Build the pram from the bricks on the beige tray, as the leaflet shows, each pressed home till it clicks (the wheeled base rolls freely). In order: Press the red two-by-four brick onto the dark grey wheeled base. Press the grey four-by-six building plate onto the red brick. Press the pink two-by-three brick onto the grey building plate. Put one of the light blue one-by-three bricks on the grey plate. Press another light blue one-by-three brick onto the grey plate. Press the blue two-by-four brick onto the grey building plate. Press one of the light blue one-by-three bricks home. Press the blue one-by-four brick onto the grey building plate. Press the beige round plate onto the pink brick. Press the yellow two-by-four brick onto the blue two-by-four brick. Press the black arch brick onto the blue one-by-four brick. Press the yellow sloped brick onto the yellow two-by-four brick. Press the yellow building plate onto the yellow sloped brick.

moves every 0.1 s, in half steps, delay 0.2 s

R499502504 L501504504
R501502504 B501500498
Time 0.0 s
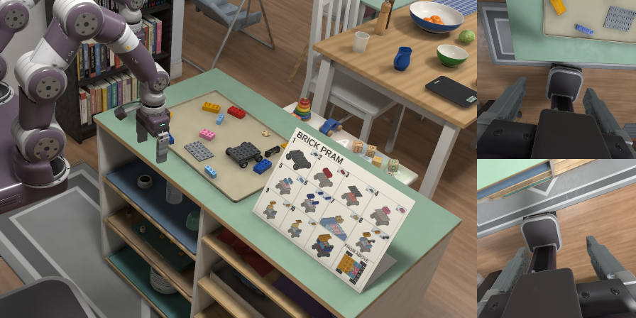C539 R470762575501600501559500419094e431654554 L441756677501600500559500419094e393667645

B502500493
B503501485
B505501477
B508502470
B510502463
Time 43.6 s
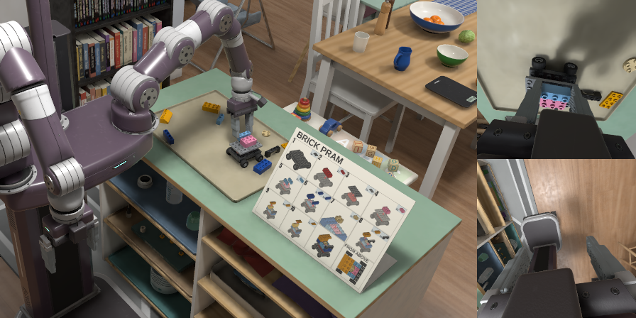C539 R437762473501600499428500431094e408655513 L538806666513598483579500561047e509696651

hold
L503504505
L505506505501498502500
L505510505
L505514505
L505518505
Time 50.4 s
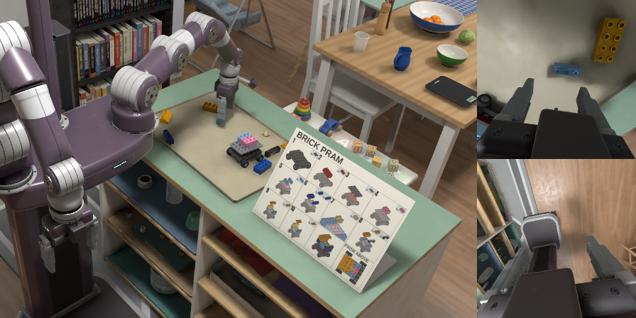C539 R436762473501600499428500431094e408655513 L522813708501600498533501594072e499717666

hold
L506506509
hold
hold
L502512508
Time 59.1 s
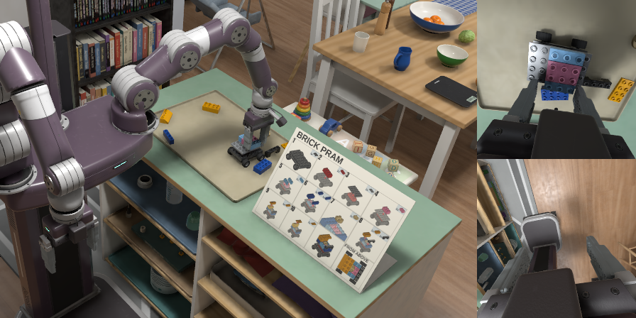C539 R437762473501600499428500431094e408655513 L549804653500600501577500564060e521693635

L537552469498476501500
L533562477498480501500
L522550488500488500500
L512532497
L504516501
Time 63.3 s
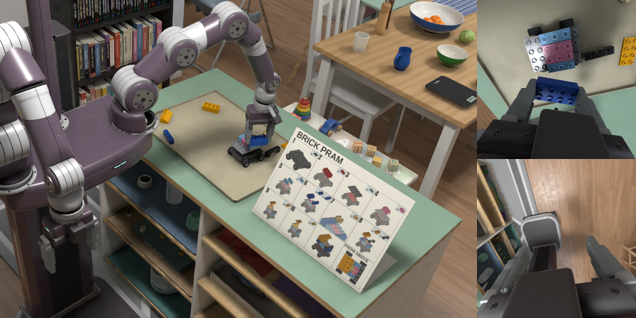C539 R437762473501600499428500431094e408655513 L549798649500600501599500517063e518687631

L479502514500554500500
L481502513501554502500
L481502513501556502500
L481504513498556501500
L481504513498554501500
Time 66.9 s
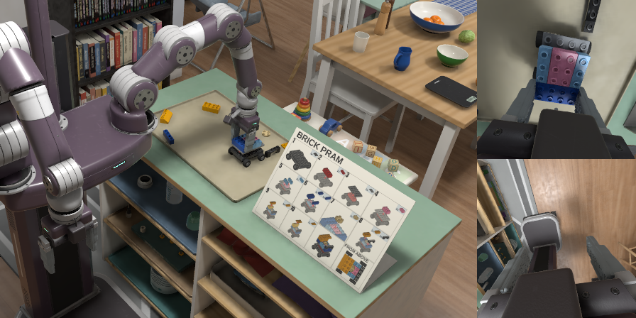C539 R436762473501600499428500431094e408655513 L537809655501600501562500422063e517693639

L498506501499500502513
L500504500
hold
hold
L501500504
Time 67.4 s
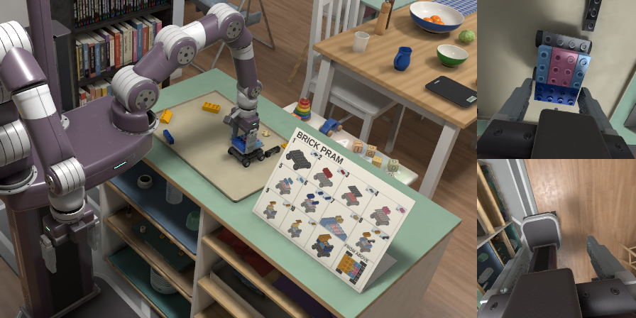C539 R437762473501600499428500431094e408655513 L537809654500600501562501422076e516693639

L503496505
L505488505
L505476503
L503466503
L501470504
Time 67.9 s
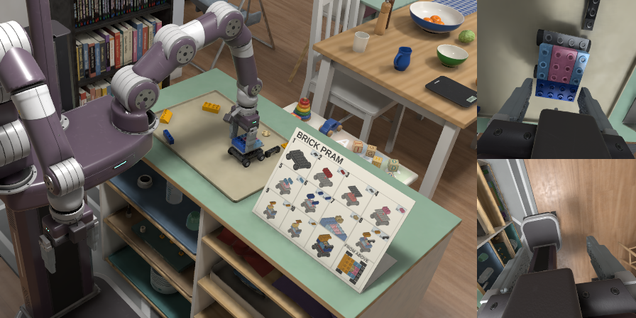C539 R437762473501600499428500431094e408655513 L537805654500600501562501422076e515690638

L503482505498500501460
L506494509498500501460
L508502514500500500460
L512504522500500500460
L514506529500500500466
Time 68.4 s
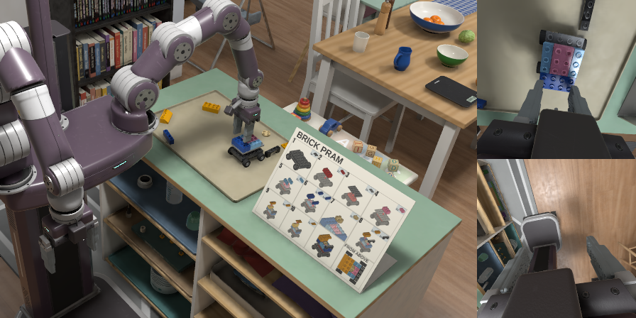C539 R437762473501600499428500431094e408655513 L537800655500600500562500422034e513687637

L515506533
L515508533
L518506535
L517506533
L513506525
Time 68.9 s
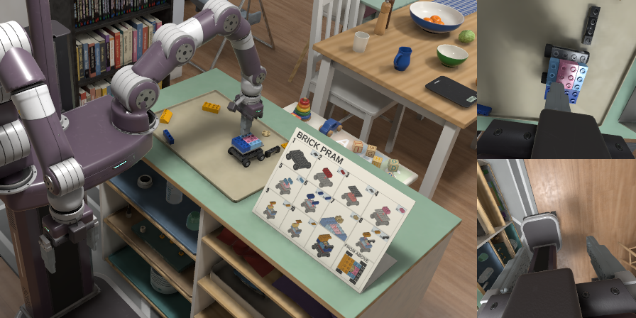C539 R437762473501600499428500431094e408655513 L540801662500600500562500422000e514690641

L509506516
L507504511
hold
hold
hold
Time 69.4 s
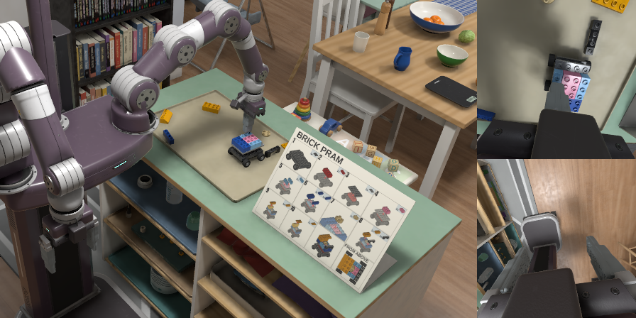C539 R437762473501600499428500431094e408655513 L541801666500600500562500422000e514692642

L503510503
L501518504502500499500
L501520504
L503518503
L505516503
L505514503
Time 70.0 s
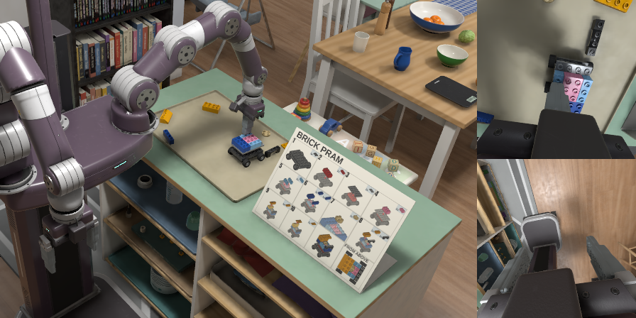C539 R437762473501600499428500431094e408655513 L541804666501600501562501422000e514694642

L505514503
hold
L505516503
hold
hold
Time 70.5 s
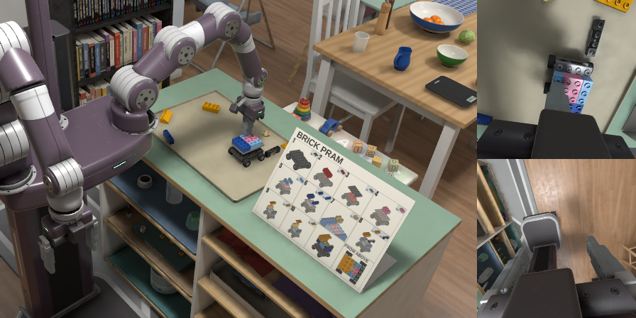C539 R436762473501600499428500431094e408655513 L541804666501600502562501422000e515694643

L502506501
L502496501
L505486503
L503480503
L503488503
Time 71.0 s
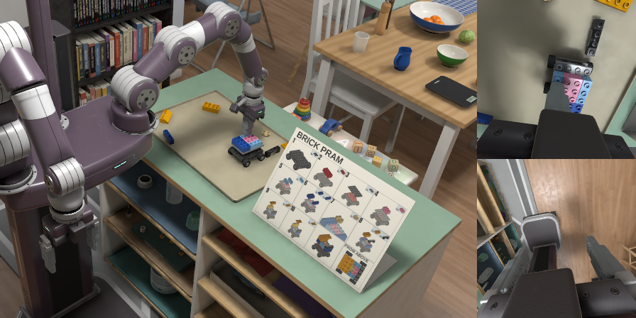C539 R437762473501600499428500431094e408655513 L541803665501600501562501422000e514693642

hold
hold
hold
hold
L489500507498500501540
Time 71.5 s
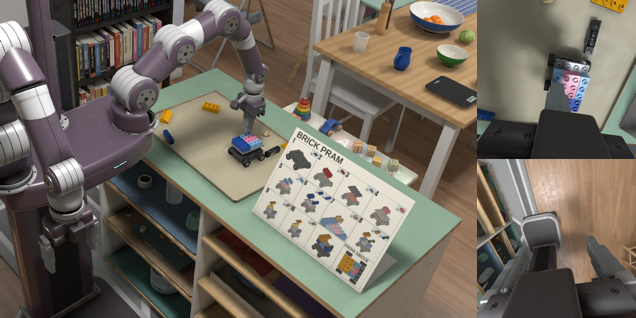C539 R437762473501600499428500431094e408655513 L541801665501600501562501422000e514692642

L470498510499502502540
L444496515499506502540
L420498519497508505540
L407504523497508505538
L399512525497508505500
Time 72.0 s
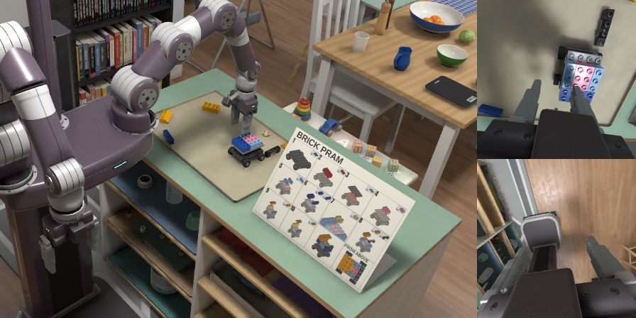C539 R437762473501600499428500431094e408655513 L530800667499600500559501420078e508688644

L397520525497508505500
L398526523498508507500
L398532523498508507500
Re492504486 L398534523498508507500e437486534
L398534523498510507500
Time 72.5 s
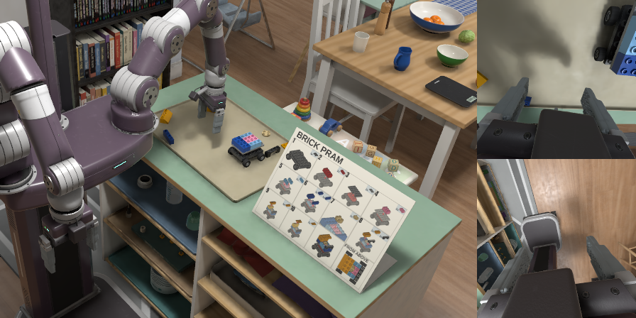C539 R436762473501600499428500431094e408655513 L503804672495600498553501415088e495687653

L403534524497508505500
L414536521497506505500
L434534518499506504500
L460530513
L482522511501502504500
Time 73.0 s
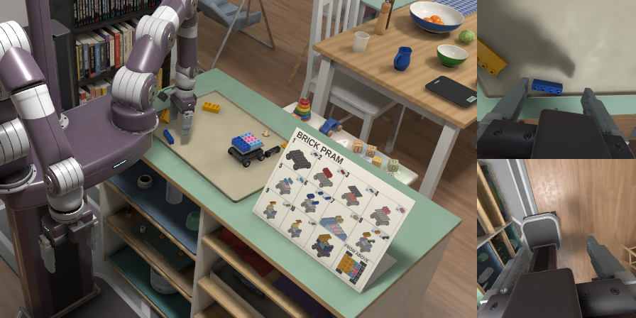C539 R436762473501600499428500431094e408655513 L479813676492600496547500412088e482692663

hold
L500506506
L502504506
hold
hold
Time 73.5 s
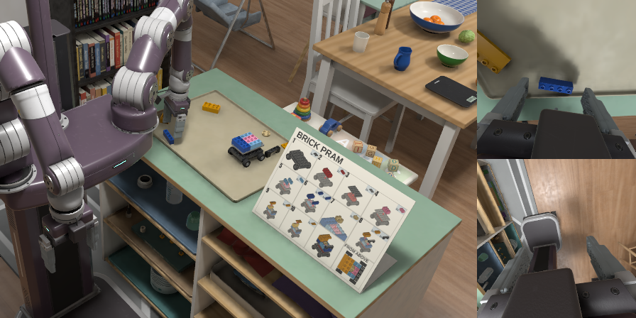C539 R436762473501600499428500431094e408655513 L476815677491600496546501411088e481695665

hold
L502502506
L500502506
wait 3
L501510502
L501518502
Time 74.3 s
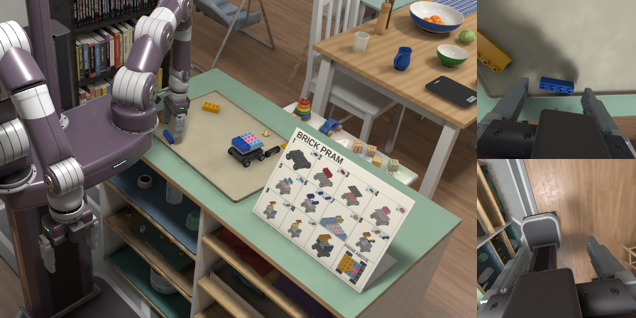C539 R436762473501600499428500431094e408655513 L476815677491600496546501411088e480695665

L501528502
L502534506
L502530508
L502520508
hold
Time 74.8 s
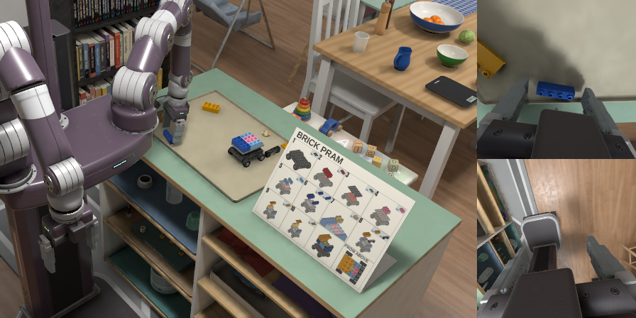C539 R436762473501600499428500431094e408655513 L476821676491599496546501411088e481700666

hold
hold
L504502507500500500460
L504502507500500500460
L502502506500500500460
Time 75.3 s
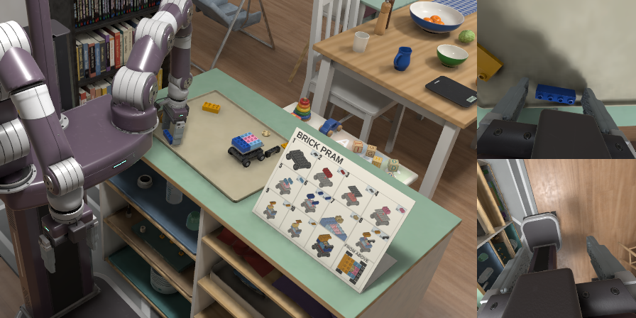C539 R436762473501600499428500431094e408655513 L476822677491600496547501411073e481701667

L502502506500500500490
L502502508498500501490
L502502508498500501490
hold
hold
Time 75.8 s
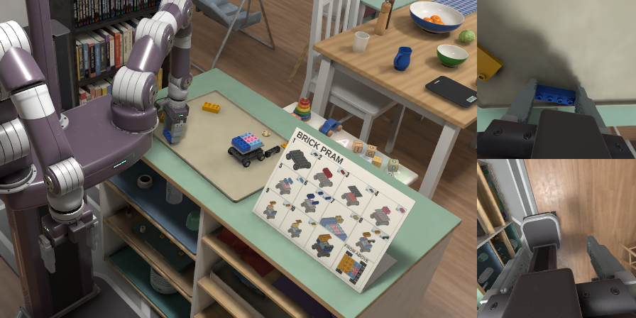C539 R436762473501600499428500431094e408655513 L476822676491599495547500411063e481701667

hold
hold
L503502505
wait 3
L503494505
L509482504
L527470499500498500500
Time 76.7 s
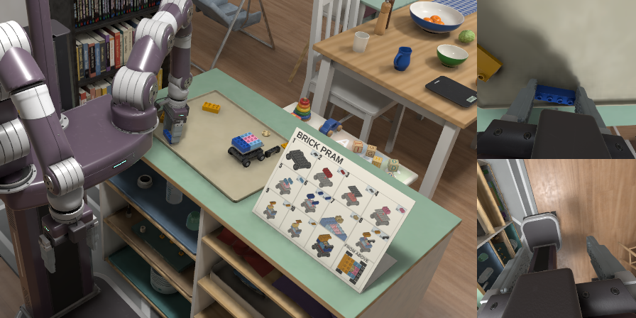C539 R436762473501600499428500431094e408655513 L476822676491600495547500412063e481700667

L547462496500496500500
L573462493500494500500
L595464491498494501500
L605468491498494501500
L609470489498494501500
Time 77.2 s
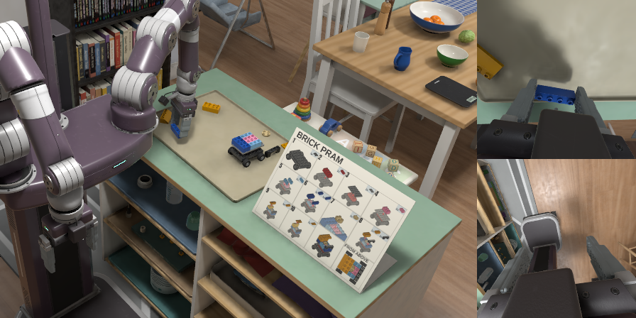C539 R436762473501600499428500431094e408655513 L488813675491600496549501413063e490692660

L609470489499492498500
L609470489499492498500
L609470489498492499500
L610472491498492499500
L611478491498492499500
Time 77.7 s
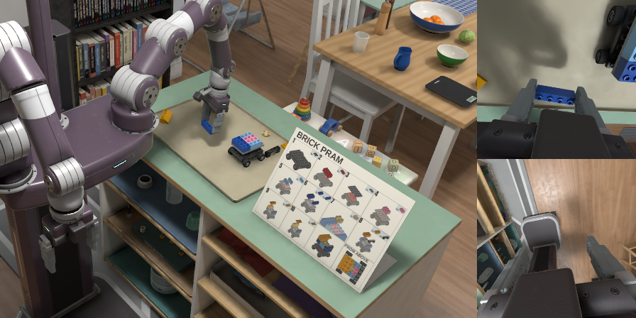C539 R436762473501600499428500431094e408655513 L515803671491599495555501416063e505690650

L613484490499492498500
L613494490500492500500
L608502492500492500500
L586512496
L562518498499496498500
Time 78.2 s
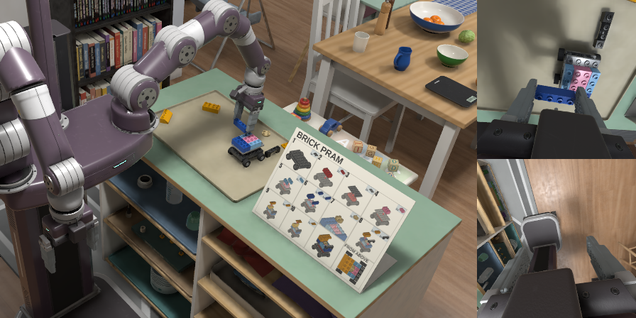C539 R437762473501600499428500431094e408655513 L543797668491599494561501420063e517696643

L534522503
L516518506
L508512506499500498500
L505508505
hold
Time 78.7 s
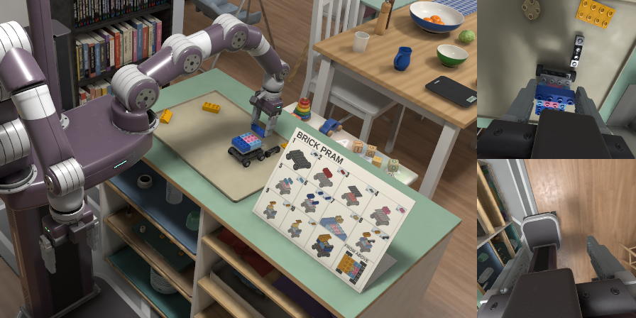C539 R437762473501600499428500431094e408655513 L553800667492599494563500422063e520703642

hold
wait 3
L506506507
hold
L506504507
hold
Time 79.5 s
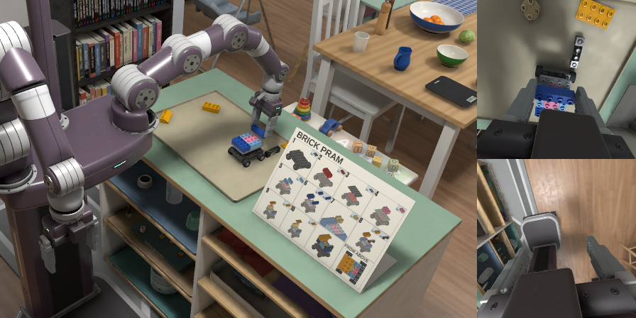C539 R437762473501600499428500431094e408655513 L553801667492599494563500422063e520703643

hold
L505512505
L505520505
L506526507
L506526507
L505522505
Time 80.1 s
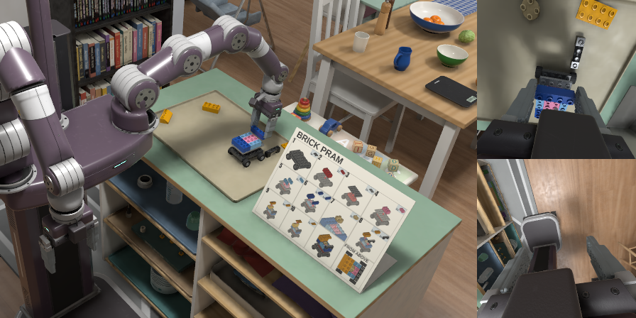C539 R437762473501600499428500431094e408655513 L553803667492599494563500422063e521705643

L505516503
hold
hold
L506504507
hold
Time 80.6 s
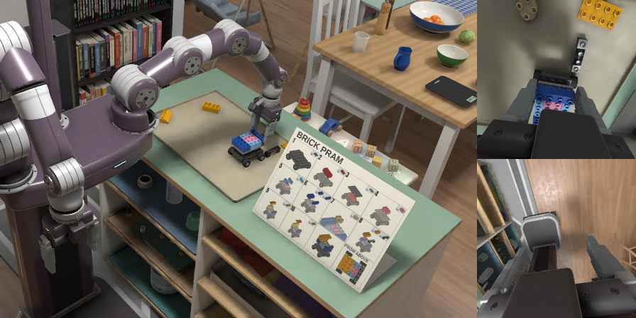C539 R437762473501600499428500431094e408655513 L553806667492599494563500422063e521707643

hold
hold
hold
L505506505500502500500
L505508505
L505510505
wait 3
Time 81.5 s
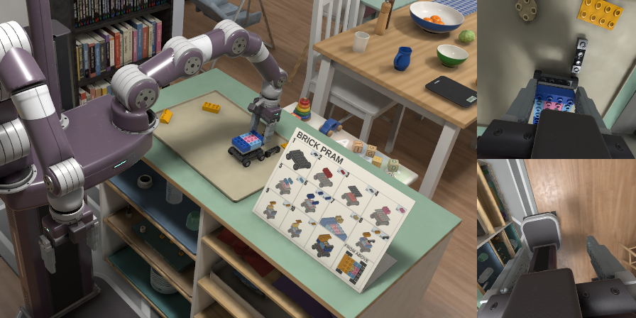C539 R437762473501600499428500431094e408655513 L553807667492600494562500421063e521707643

L505512505
L505516505
L505518505
L505522505
L508520506502500499500
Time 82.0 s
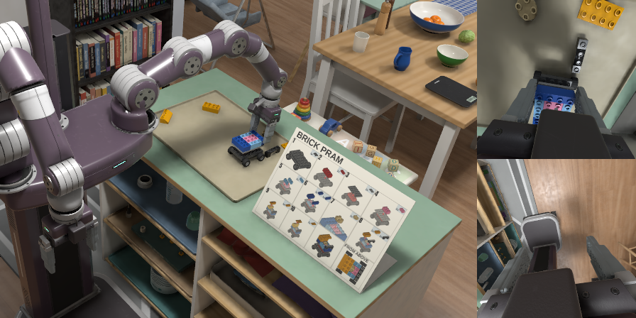C539 R436762473501600499428500431094e408655513 L553807667492599494562500421063e522708643

hold
L505516505
hold
hold
L505512505
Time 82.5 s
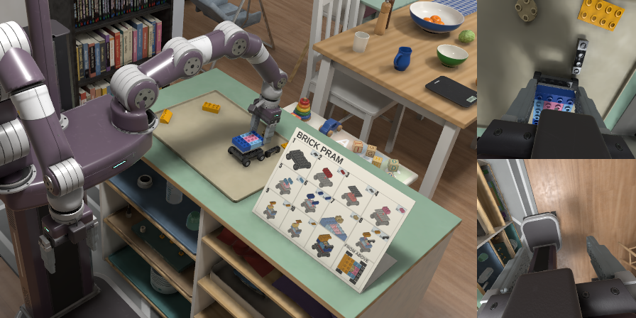C539 R436762473501600499428500431094e408655513 L553808667492600495562501421063e522708643

L505506505500500500513
L505504505
hold
hold
hold
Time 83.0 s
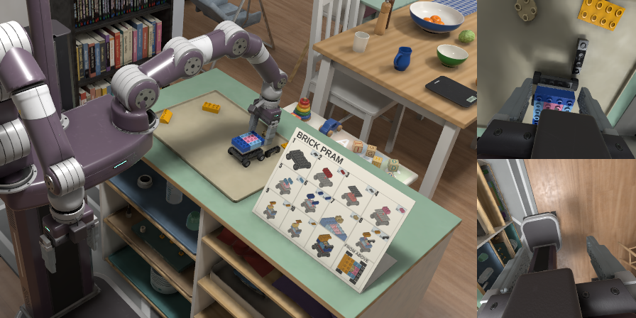C539 R437762473501600499428500431094e408655513 L553808667492600495562501421076e522708643

L505498505
L506488507
L506472507
L506456507
L505458505
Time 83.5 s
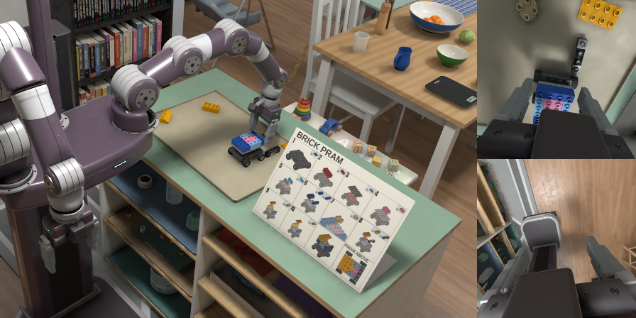C539 R437762473501600499428500431094e408655513 L553804667492600495562501421076e521705643

L505468505
L505484505498500501500
hold
hold
hold
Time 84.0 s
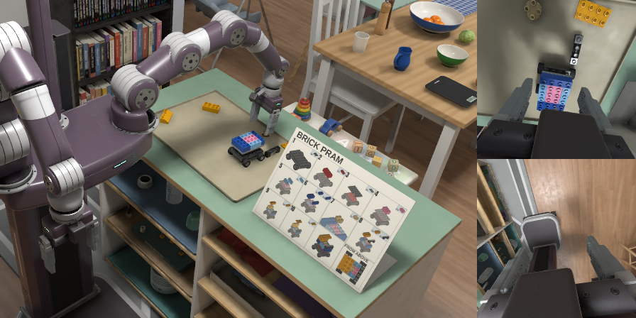C539 R437762473501600499428500431094e408655513 L553797667492600494562500421076e520699642

hold
B495503500
B483510501
B469518502
B459523502
B458524502
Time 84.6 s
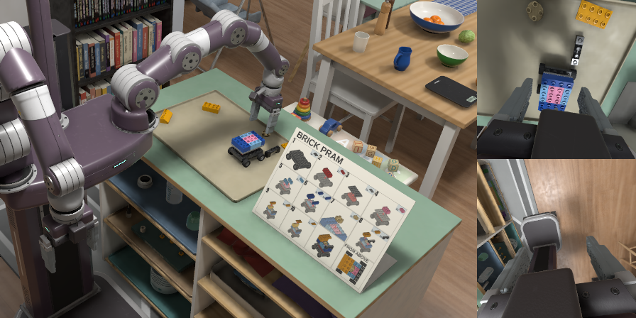C539 R436763476501600500428501431094e406655521 L552796671492600495562501422076e517700650

L506504507 B464521502
B476514502
hold
hold
hold
